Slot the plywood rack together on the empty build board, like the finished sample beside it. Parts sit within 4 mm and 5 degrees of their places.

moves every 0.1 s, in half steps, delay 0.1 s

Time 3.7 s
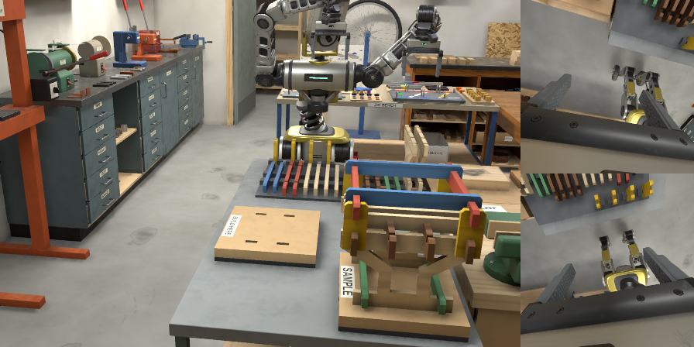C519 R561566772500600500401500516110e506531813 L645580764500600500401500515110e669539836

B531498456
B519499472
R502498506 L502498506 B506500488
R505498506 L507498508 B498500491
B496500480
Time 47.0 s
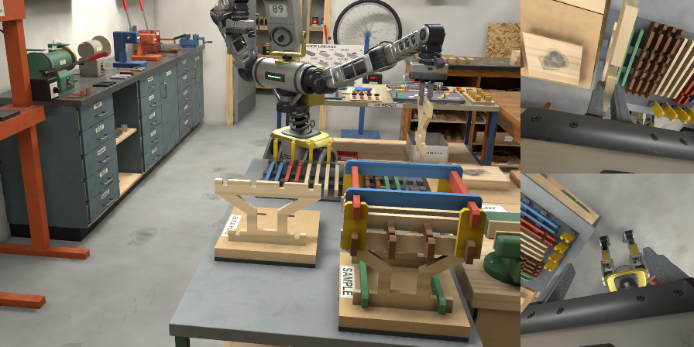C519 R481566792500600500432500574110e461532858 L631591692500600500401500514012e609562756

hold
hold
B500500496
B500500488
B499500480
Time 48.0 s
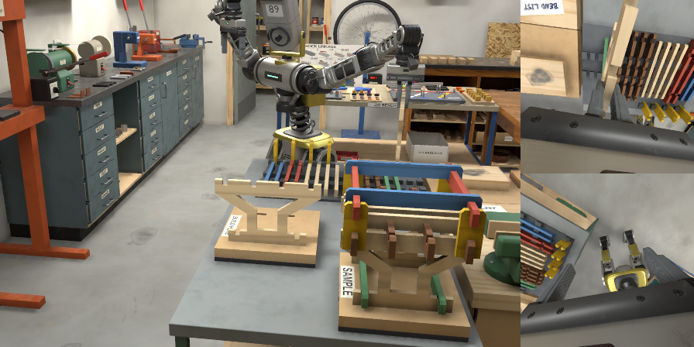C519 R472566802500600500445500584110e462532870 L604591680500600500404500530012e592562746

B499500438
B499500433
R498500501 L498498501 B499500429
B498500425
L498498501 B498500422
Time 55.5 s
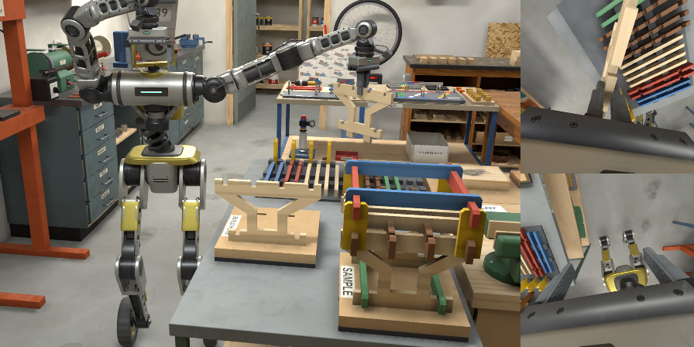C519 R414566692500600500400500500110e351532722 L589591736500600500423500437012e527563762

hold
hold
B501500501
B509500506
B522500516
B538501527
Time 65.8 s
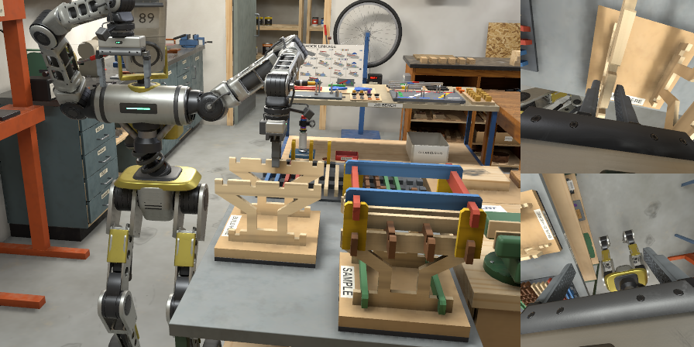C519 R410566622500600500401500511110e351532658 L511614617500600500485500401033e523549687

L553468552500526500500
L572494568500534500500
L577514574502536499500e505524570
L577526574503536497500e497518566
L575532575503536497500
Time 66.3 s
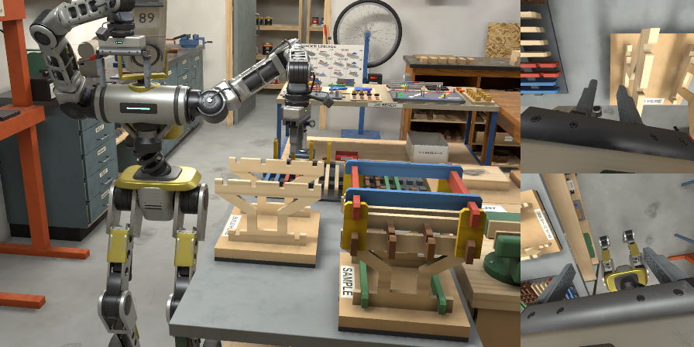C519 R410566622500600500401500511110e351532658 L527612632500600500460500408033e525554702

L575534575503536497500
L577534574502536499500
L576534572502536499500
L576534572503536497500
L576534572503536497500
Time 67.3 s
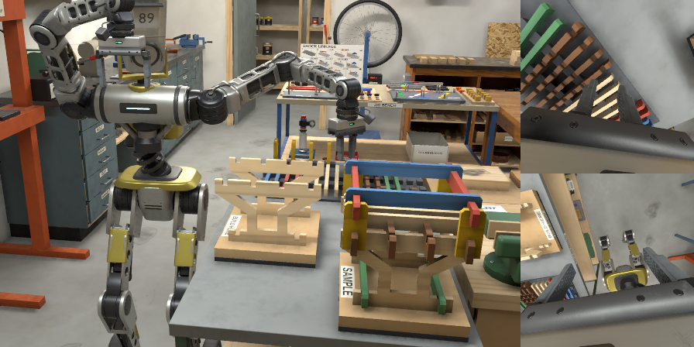C519 R410566622500600500401500511110e351532658 L569631671503600500412503453033e522566726

L574532571502538499500
L574534571502538499500
L574534571500536497500
L577532571500536497500
L577532571502536499500
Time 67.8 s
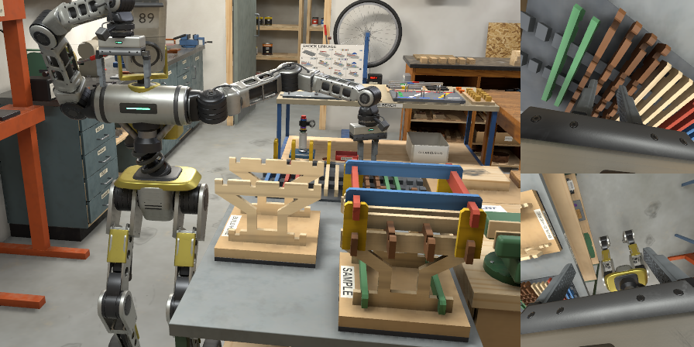C519 R410566622500600500401500511110e351532658 L590640691504600500401504486033e525575726

L574532568502536499500
L564528559500532497500
L551520546500524497500
L529510525502514499500
L511504506
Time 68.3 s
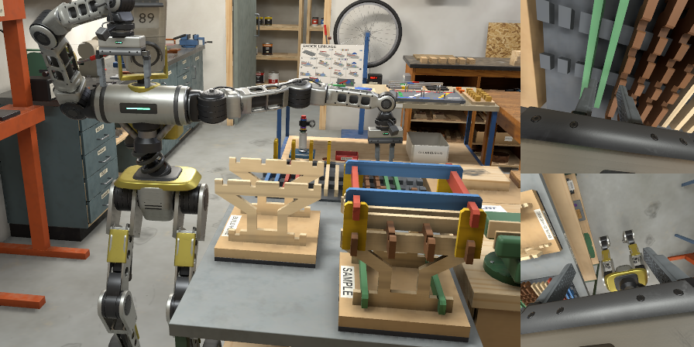C519 R410566622500600500401500511110e351532658 L607647707504600499401505514033e533588713

hold
hold
L500508484509500498487
L498516470517498496500
L496522461520498496500
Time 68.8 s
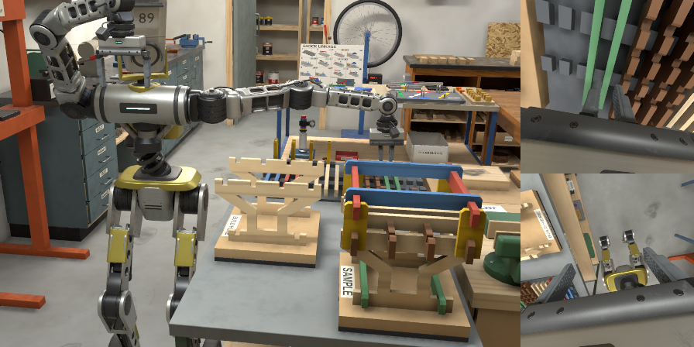C519 R410566622500600500401500511110e351532658 L607649705506600504401505515019e533588713

L497524463519498497500
L498530470516500497500
L500534479511500498500
L501536489
L502532496
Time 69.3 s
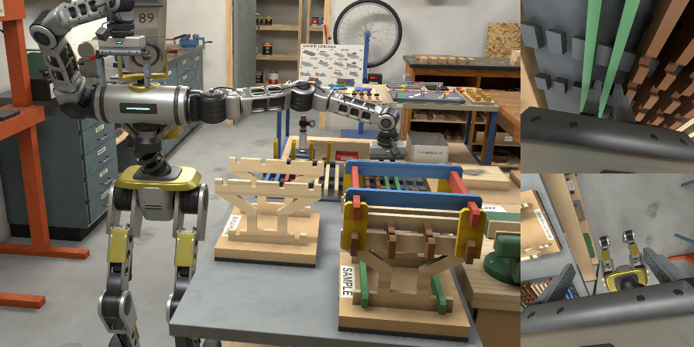C519 R410566622500600500401500511110e351532658 L607657697509598518401506514020e534588709

L501518502500500500500
L500506500
hold
L500500500500500500480
L500500500
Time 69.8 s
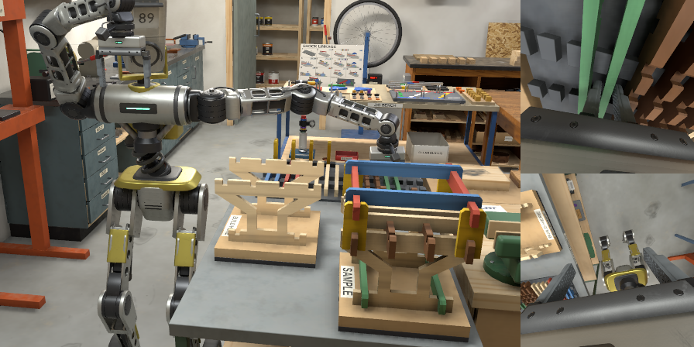C519 R410566622500600500401500511110e351532658 L607660697509598518401506514020e535590707

hold
hold
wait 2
L499470498
L498440494
L486426475
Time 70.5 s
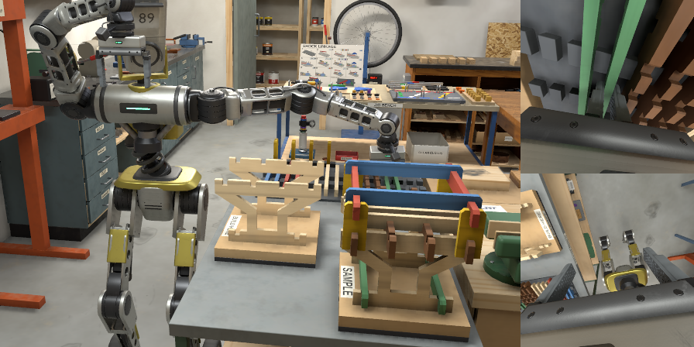C519 R410566622500600500401500511110e351532658 L607656696509598518401506514011e534587708

L472430450501500502500
L460444429
L453460419e497472497
L451468413500500503500e500478487
L451470413e503482479
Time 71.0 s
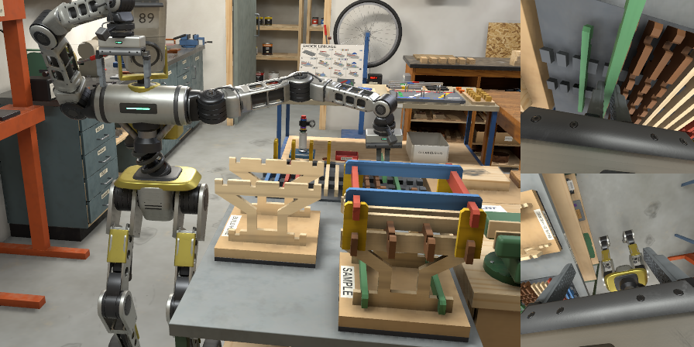C519 R410566622500600500401500511110e351532658 L597640680508598519401505514011e533579708

L453470411e504494478
L453468411e508500472
L451468413500500503500
L451470413
L451470413
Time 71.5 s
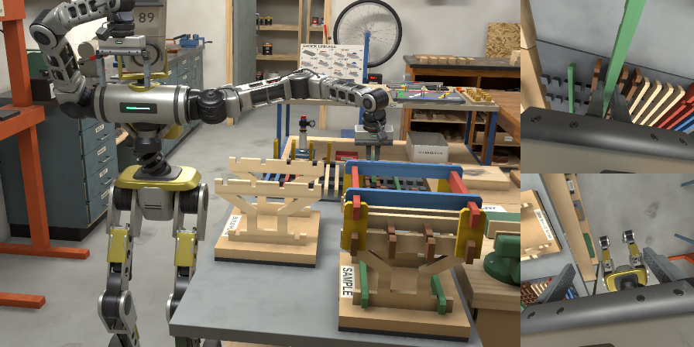C519 R410566622500600500401500511110e351532658 L585632658507598519401504514011e534578702

L453468411
L453468411500500503500
L455472417
L467480444
L481488469
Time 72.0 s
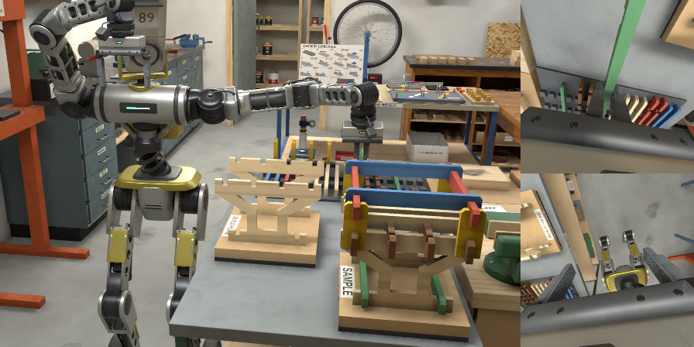C519 R410566622500600500401500511110e351532658 L571624634505598519401502514011e536584687

L491492481
L491494481e497506481
Re499500498 L490494482e498496486
Re499504498 L491494484e498492489
L490494482e497492484
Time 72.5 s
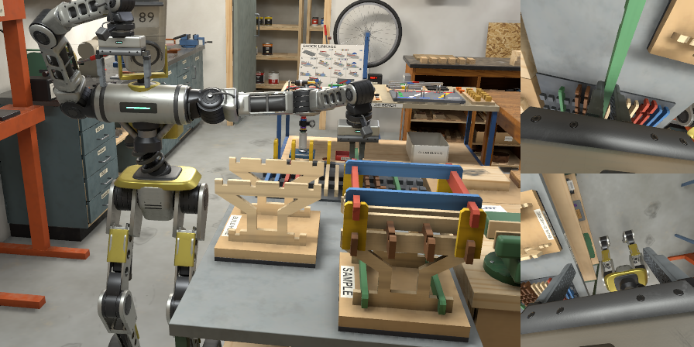C519 R410566622500600500401500511110e351532658 L568621628505598519401502514011e536587681

L490492482498498501500e497490487
L490492482e496486490
L486490475e494468484
L477484459500502500500e484428472
L469478442e472414455
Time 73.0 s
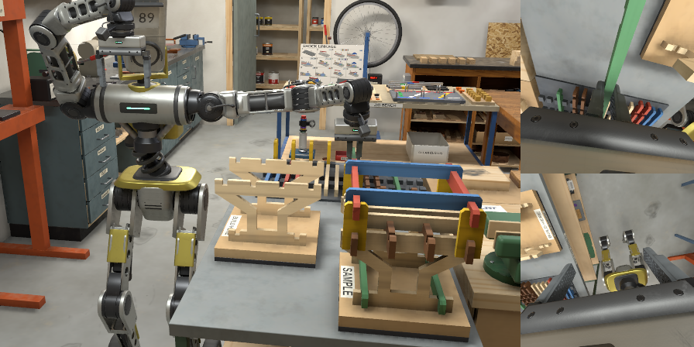C519 R410566622500600500401500511110e351532658 L565619623504598519401502513011e535582677

L461474431e465426438
L456472419500500503500e456446422
L454470413
L451468413
L456472422
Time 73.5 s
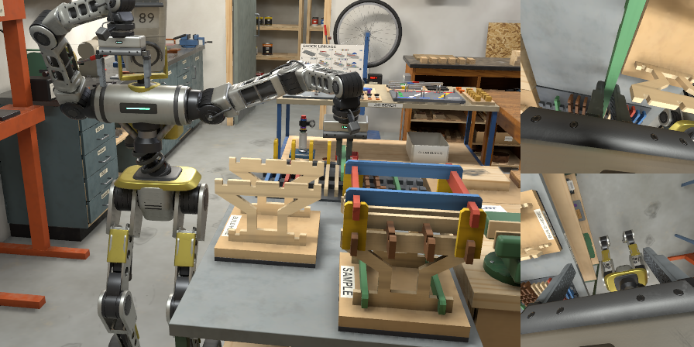C519 R410566622500600500401500511110e351532658 L552611601503598519401500514011e521563654

L466478439
L479488460500500503500
L491494484
hold
hold
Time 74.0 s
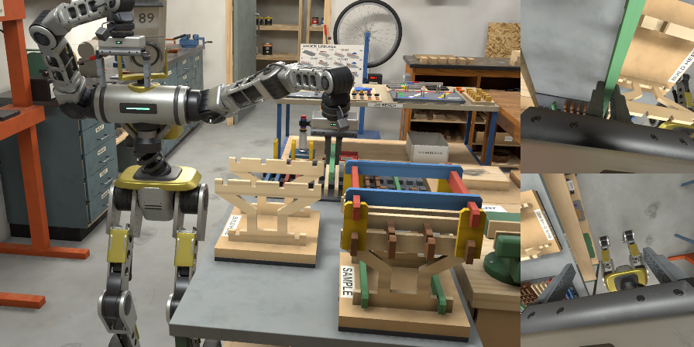C519 R410566622500600500401500511110e351532658 L545607589502598520401499514011e513564642

hold
L500524500500498497500
L500548500
L501560502499500498500
L500560500
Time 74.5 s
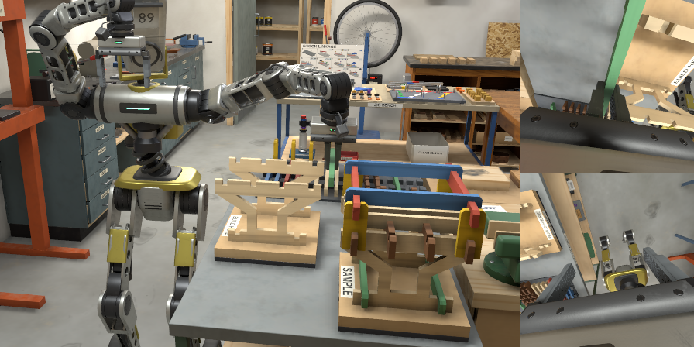C519 R410566622500600500401500511110e351532658 L545612589503598519401501514011e515565644

L500560500
L497562500
L487560500
L477554504
L464544504
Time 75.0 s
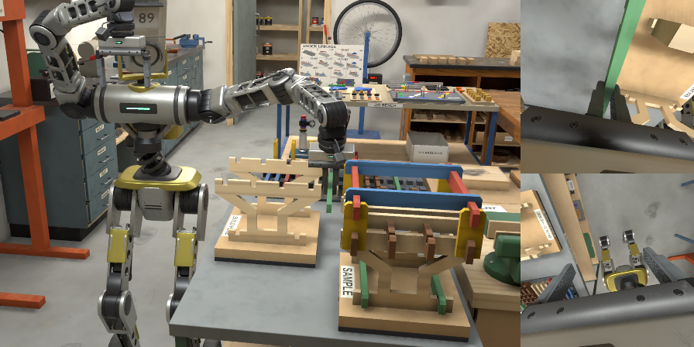C519 R410566622500600500401500511110e351532658 L544631589504598519401501514011e520570648

L454536505
L448532508
L448532508
L450528506
L457524505
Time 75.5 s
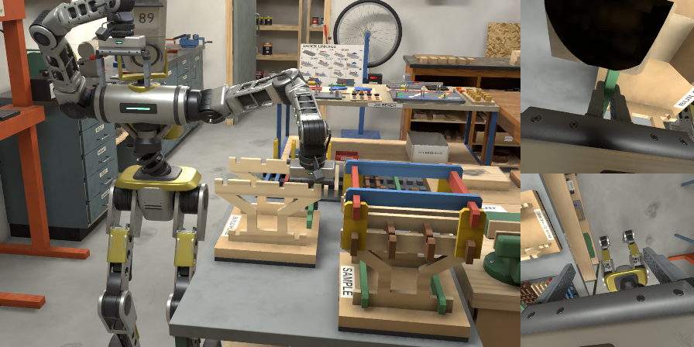C519 R410566622500600500401500511110e351532658 L531641591504598519401501514011e522570651

L474514504
hold
hold
hold
L502504499
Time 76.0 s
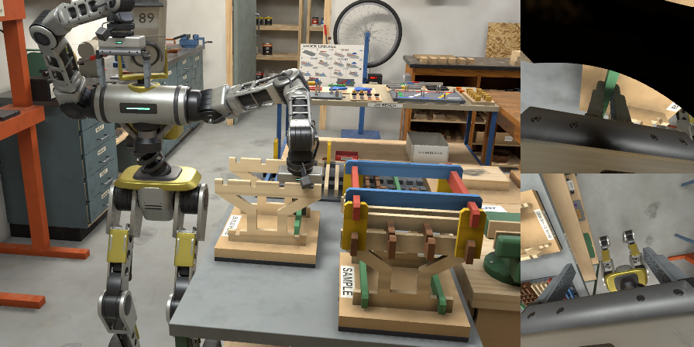C519 R410566622500600500401500511110e351532658 L526643592504598519401501514011e522570651

L502510499
L502512499501502502500
L500510500
L500510500500500500500
L500512500
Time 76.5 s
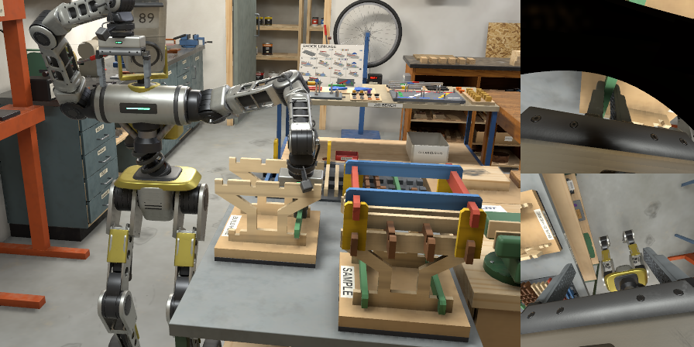C519 R410566622500600500401500511110e351532658 L526646592503598519401500515011e522571650

L500512500
L500510500
L501510502
L503510500
L500512500
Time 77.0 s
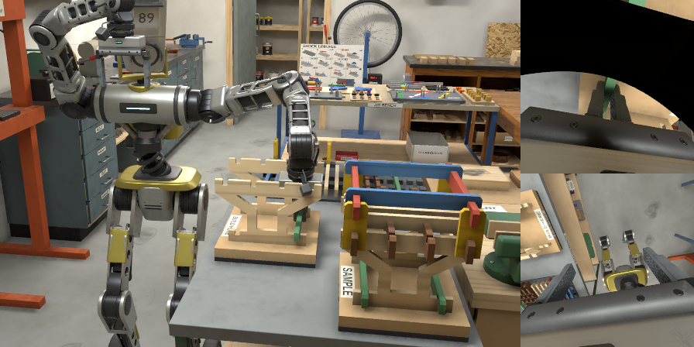C519 R410566622500600500401500511110e351532658 L526648592503598519401500514011e522572650

L497512500
L498510501
L501514502
L503514500
L500512500
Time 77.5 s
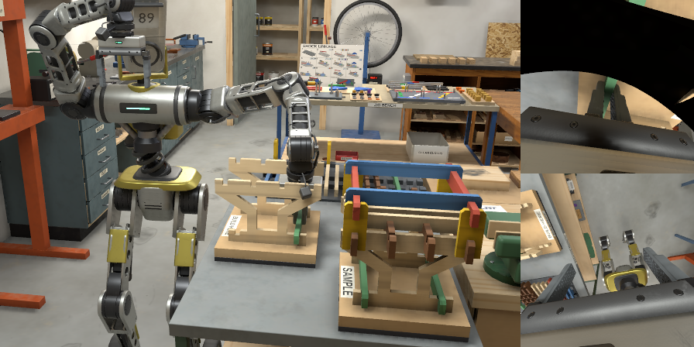C519 R410566622500600500401500511110e351532658 L526650592503598519401500514011e522573649

L500510500
L500510500
hold
hold
L502500499
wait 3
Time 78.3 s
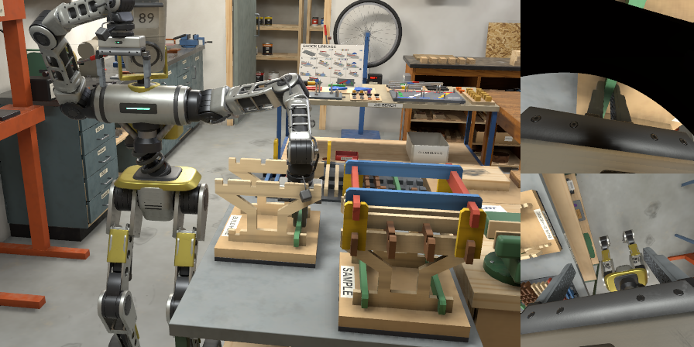C519 R410566622500600500401500511110e351532658 L526651592503598519401500514011e522573649

L500500500
hold
hold
hold
L500500500500500500514
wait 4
L500484500
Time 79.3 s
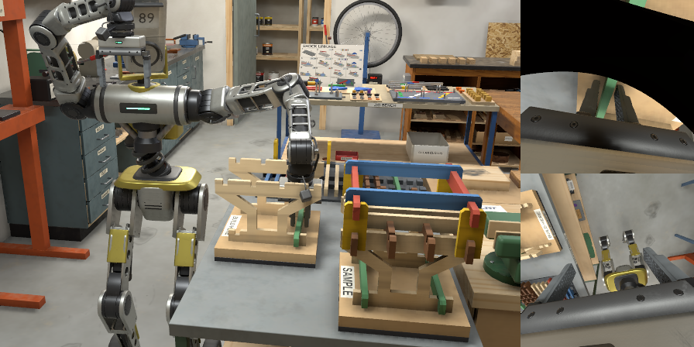C519 R410566622500600500401500511110e351532658 L526651592503598519401500514025e522573649

L500458500
L500432500
L501416502
L500406500
L500406500
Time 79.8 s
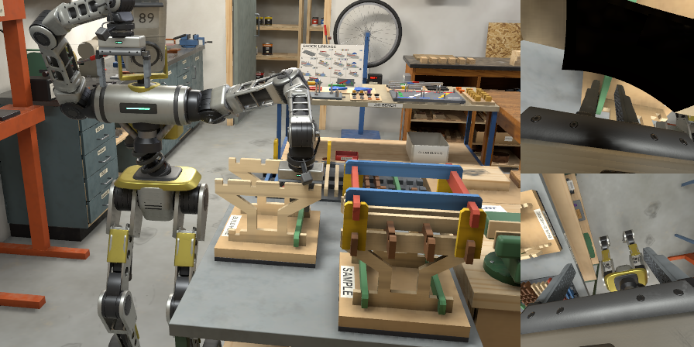C519 R410566622500600500401500511110e351532658 L527635592503598519401500514025e522567652

L500406500
L500406500
L500416500
L500432500
L500456500
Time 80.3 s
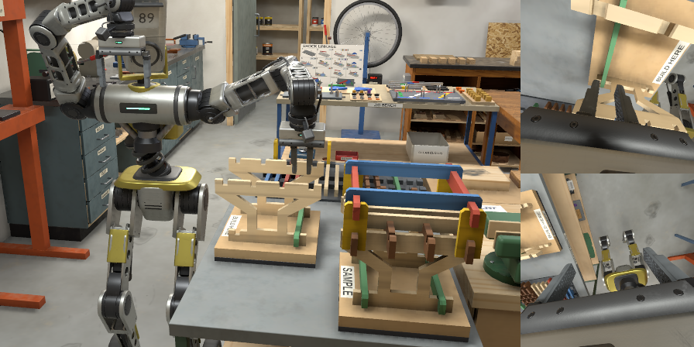C519 R410566622500600500401500511110e351532658 L526611592503598519401500514025e518559653

L500482500
L500498500
hold
hold
B496500502
B486500508
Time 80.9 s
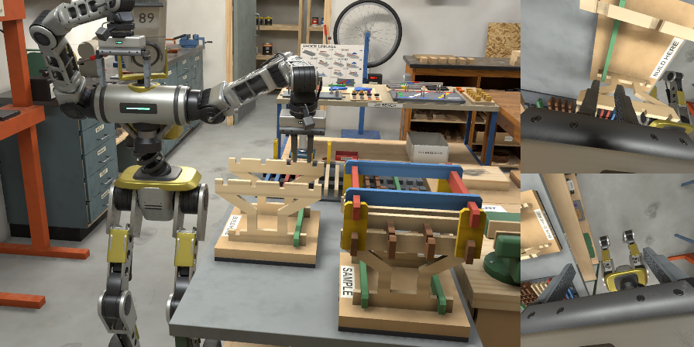C519 R410566622500600500401500511110e351532658 L526607592503598519401500514025e517559653

B473500516
B461499523
R502498506 L502498506 B451498529
B443498534
B439498536
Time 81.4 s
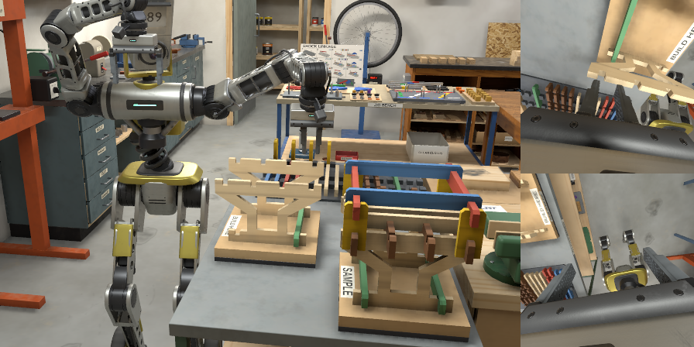C519 R417566638500600500400500504110e356532670 L535607616502598520400500508025e522559676

B438498537
B441498536
B447498532
B455499527
B465500521
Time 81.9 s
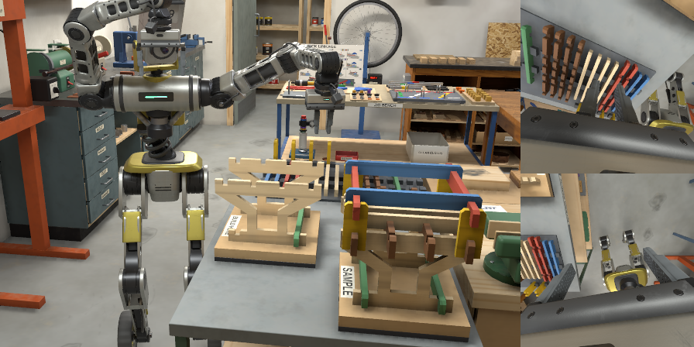C519 R428566673500600500400500490110e363532696 L548607667499598519400500494025e527559725

B477500514
L499502496 B490500506
B497500498
B496500490
B491500483
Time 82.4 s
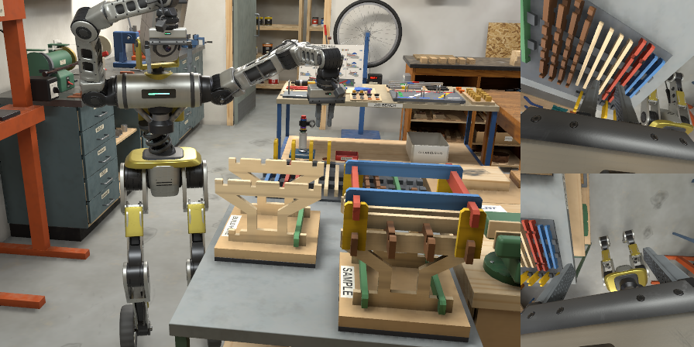C519 R429566685500600500401500487110e363532706 L550607683498598520400500490025e526559740

R498498504 B485500476
L500498500 B480500469
R497500500 B476501462
L499498498 B473501456
B469501450
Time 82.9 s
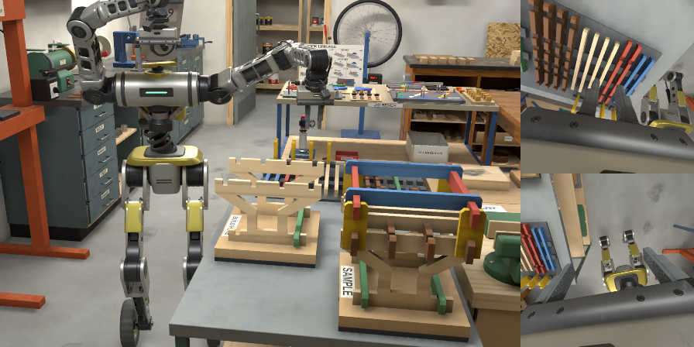C519 R419566692500600500400500498110e355532723 L538607677501598520400500502025e521559736

B466502444
L498500501 B463502438
B460503434
B457503430
L500500500 B455503426
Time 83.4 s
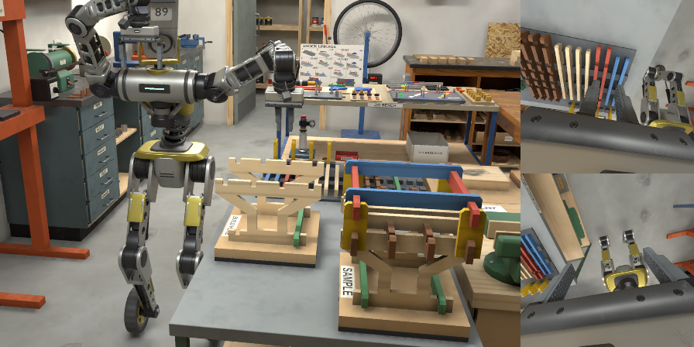C519 R403566709500600500402500518110e347532750 L516607670505598519402500522025e512559731

B453503423
B452503421
B451504419
B450504418
R500500500 L500500500 B450504417
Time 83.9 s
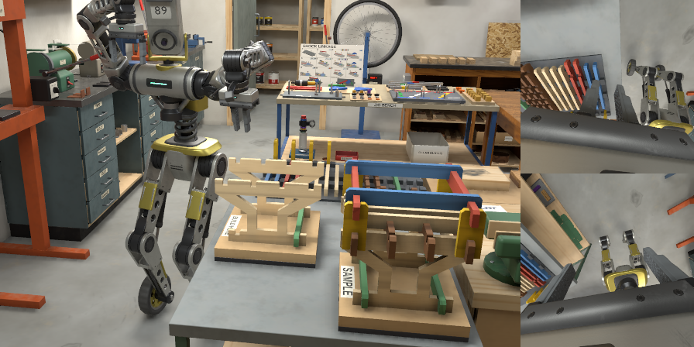C519 R385566743500600500413500549110e346532804 L480607669511598517415500552025e494558728

B450504417
B450504417
L502500499 B451504419
B452503421
B453503424
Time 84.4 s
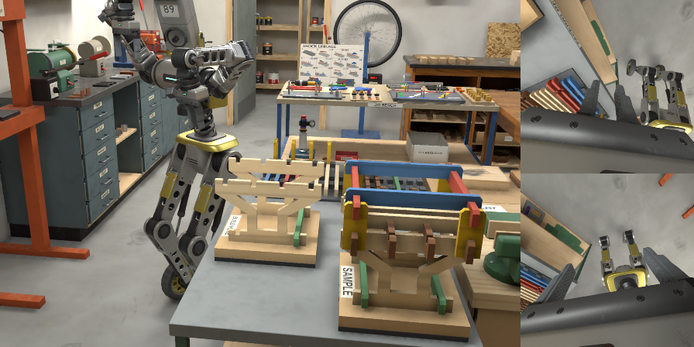C519 R379566778500600500432500574110e360532848 L446607678515598513435500576025e478558730

B455503427
B458503430
B461503434
B464502439
L502500499 B467501445
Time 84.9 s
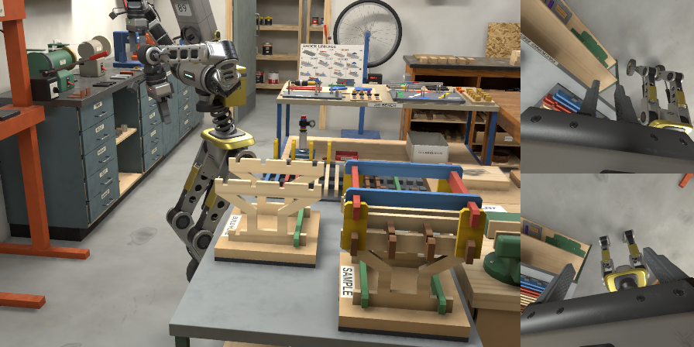C519 R382566806500600500452500588110e378532875 L423607693518598508456500590025e468558735

B470501451
B473501457
R500500497 L502502499 B477501463
B482501470
B486500477
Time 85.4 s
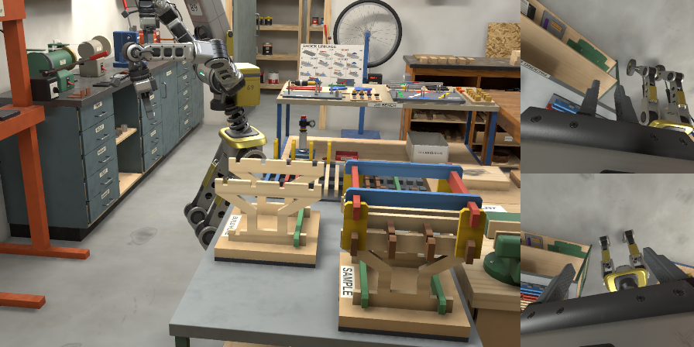C519 R389566826500600500469500595110e398532894 L409607707519598505473500596025e461558740

B490500484
R502500499 L502500499 B495500491
hold
hold
hold
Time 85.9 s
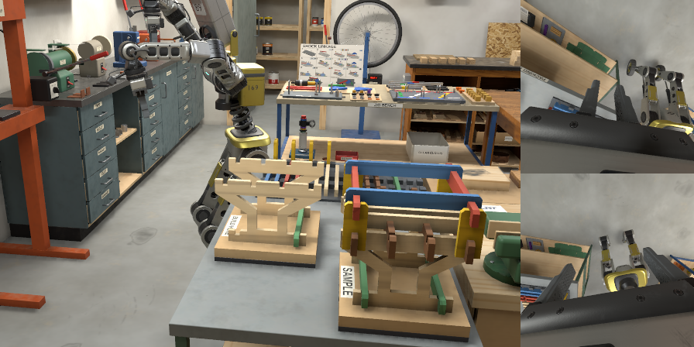C519 R392566831500600500474500597110e404532899 L405607712519598504478500598025e459559742

hold
hold
B494500491
B482500475
L500498503 B469501457
B460502445
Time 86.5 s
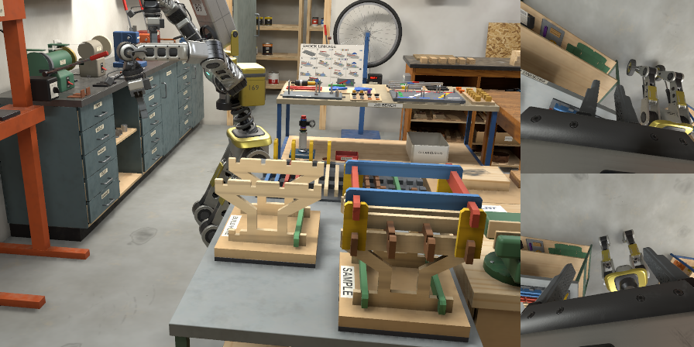C519 R393566834500600500477500597110e408532902 L403607714520598504481500598025e458559743

R503498503 B457503440
L500500500 B458502441
B464502449
B474501464
B488501482
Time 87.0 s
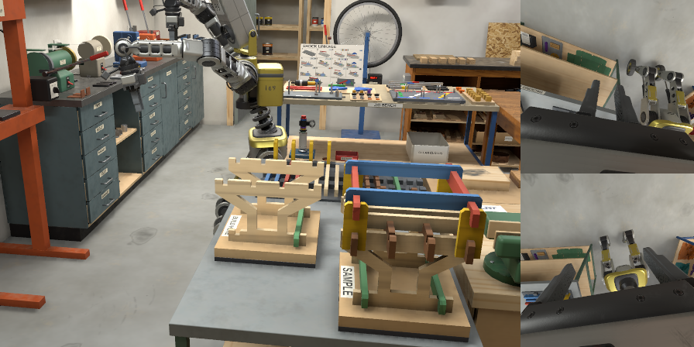C519 R413566857500600500500500600110e443532919 L395607738520598499503500600025e454558753

R496502495 L499504496 B494500501
L499504496 B489500519
B478499534
L509496498 B466498547
R506498498 L506498498 B458498558
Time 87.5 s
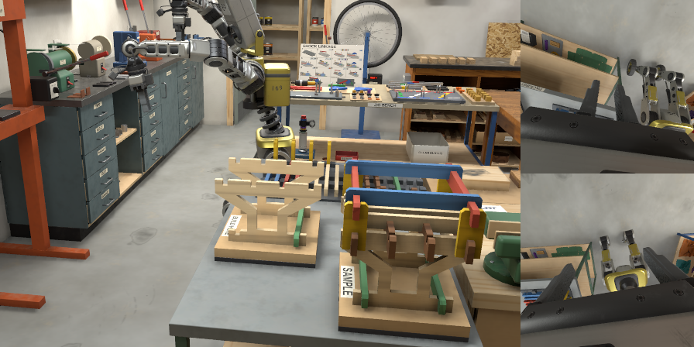C519 R419566853500600500496500600110e446532917 L406607733520598500500500600025e465559751

B452498566
B450497570
L503498500 B450496569
B453497565
B459498558
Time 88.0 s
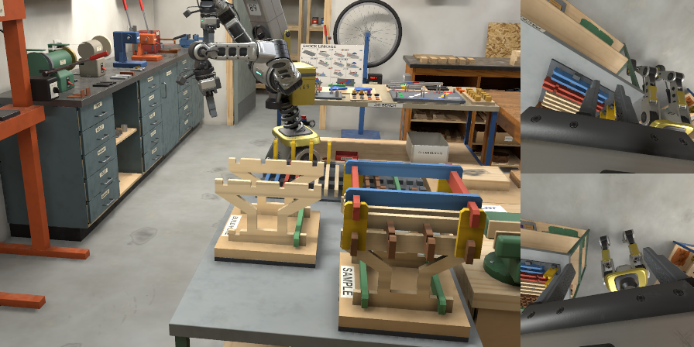C519 R454566835500600500470500595110e465532903 L474607717519598505473500596025e531559750

L497502500 B467498547
B477499533
L494500502 B488500517
R494502500 B500500509
R494502500 L494502500 B511500517
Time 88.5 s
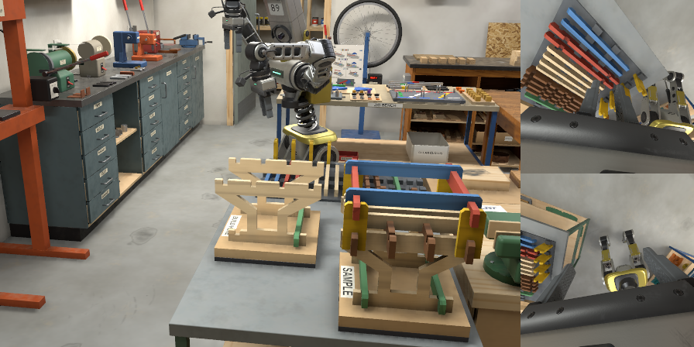C519 R473566831499600500457500590110e471532899 L508607716518598507460500592025e555559755

B522501534
L500502497 B531501550
R500502494 B536502560
L502502499 B537502563
B535502559
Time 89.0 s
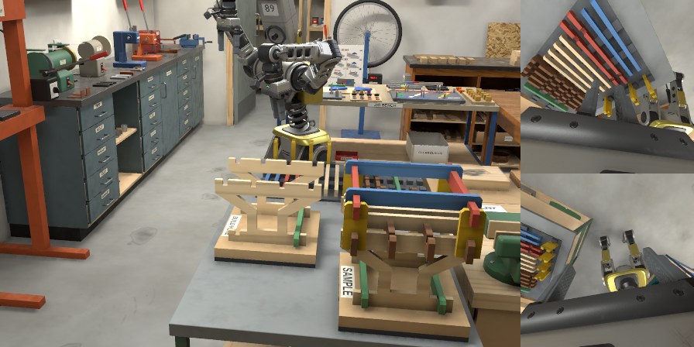C519 R468566815500600500445500584110e458532883 L519607706517598510448500585025e560559752

B530502550
B521501536
L498498501 B510500518
R501498504
R500498506 L497496503
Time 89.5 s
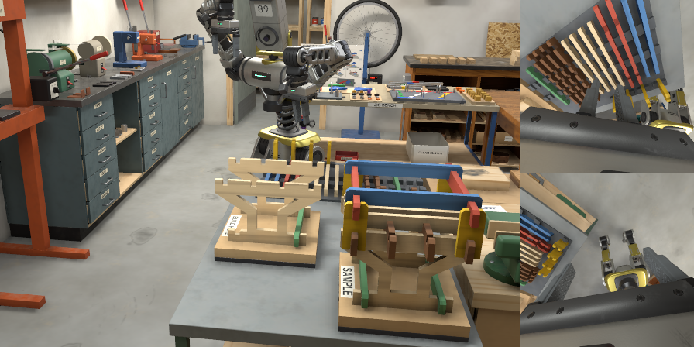C519 R467566796500600500432500573110e446532862 L535607697515598513435500576025e568559749

hold
hold
hold
hold
L527512503498494501508
